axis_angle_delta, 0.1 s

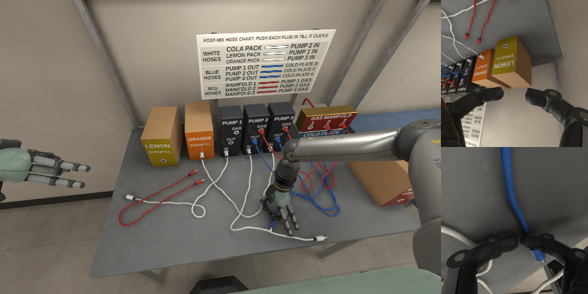R 389 -250 2, -31 17 -93, -81 -57 16, 2, tips 0 -5 129, 23 102 129, 0 15 129, -23 101 131. L 491 389 333, 55 -38 -75, 58 82 0, 25, tips 0 22 129, 23 -103 129, 0 -21 130, -23 -102 129. Base. Camera 132 -9 738, 66 -9 -74, -13 -99 0

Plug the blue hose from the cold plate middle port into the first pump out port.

right position: 0.0 0.0 0.4; rotation: 0.15 -0.04 0.99 0.2; gripper: 1.0; thumb: 0.0 -1.2 0.0; index: 0.0 0.0 0.0; middle: 0.0 0.0 0.1; ring: 0.0 0.2 -0.1
left position: 0.0 0.0 0.0; gripper: 2.5; thumb: 0.0 0.0 0.0; index: 0.0 0.0 0.0; middle: 0.0 0.0 0.0; ring: 0.0 0.0 0.1
base: 0.0 0.0 0.0
